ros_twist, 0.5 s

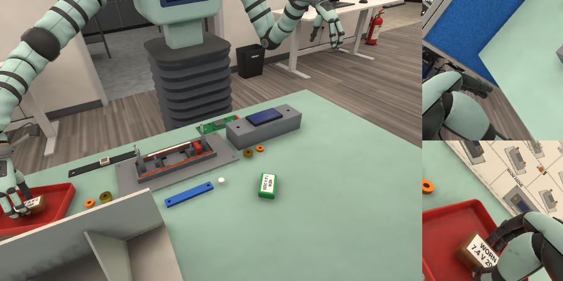R 507 -585 887, 1 0 -100, 100 -1 1, 33, tips 13 17 104, 18 62 105, 3 62 105. L 414 327 1054, 0 0 -100, -100 0 0, 81, tips 13 10 103, 18 -89 104, 3 -90 105. Base. Camera 1010 -301 1293, -75 27 -60, 40 91 -9

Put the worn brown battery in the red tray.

right_twist: {linear: {x: -0.001, y: 0.003, z: -0.021}, angular: {x: 0.00, y: 0.00, z: 0.00}}
right_gripper: {position: 0.018}
right_thumb: {thumb_x: 0.000, thumb_y: 0.000, thumb_z: 0.000}
right_index: {index_x: 0.000, index_y: 0.000, index_z: 0.000}
right_middle: {middle_x: 0.000, middle_y: 0.000, middle_z: 0.000}
left_twist: {linear: {x: 0.000, y: 0.000, z: 0.000}, angular: {x: 0.00, y: 0.00, z: 0.00}}
left_gripper: {position: 0.081}
left_thumb: {thumb_x: 0.000, thumb_y: 0.000, thumb_z: 0.000}
left_index: {index_x: 0.000, index_y: 0.000, index_z: 0.000}
left_middle: {middle_x: 0.000, middle_y: 0.000, middle_z: 0.000}
cmd_vel: {linear: {x: 0.000, y: 0.000}, angular: {z: 0.000}}
